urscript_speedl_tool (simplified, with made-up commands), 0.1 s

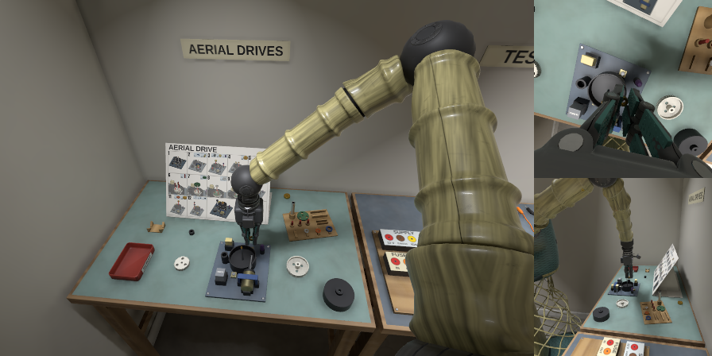R -51 683 538, 1 100 0, 100 -1 -3, 11. Base. Head -28 39. Camera 1633, 0 63 77, 100 0 0

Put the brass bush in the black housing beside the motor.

speedl(in_tool([-0.062, -0.080, -0.012, 0.03, 0.03, 0.17]), a=5)
rq_move(238)
set_base([0.000, 0.000, 0.00])
set_head([0.00, 0.00])
